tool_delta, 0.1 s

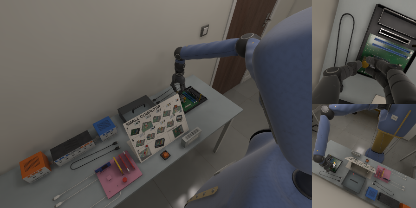R 155 987 1038, 0 100 1, 80 0 -60, 9, tips 0 -17 176, 15 14 178, -15 14 177. Base. Camera 1065, -2 74 67, 100 3 0

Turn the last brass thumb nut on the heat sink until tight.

R500501500500500551491t500508497i500494497m500496498 B500500500
